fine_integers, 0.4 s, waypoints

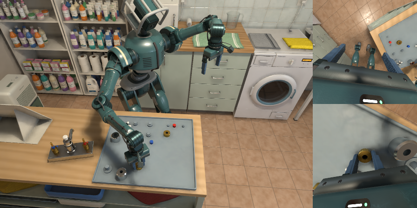R 540 -474 884, 0 0 -100, -21 -98 0, 38. L 494 86 1191, 0 0 -100, 0 -100 0, 110. Base. Camera 1053 -779 1837, -56 48 -68, 66 75 -2
54012,-47366,88389,31227,-3348,0,3813,49426,8637,119149,31415,4,0,11000,0,0,0

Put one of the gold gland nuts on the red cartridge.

53307,-47705,90678,31234,-3276,-17,2265,49423,8633,119150,31416,2,0,11000,4,3,0
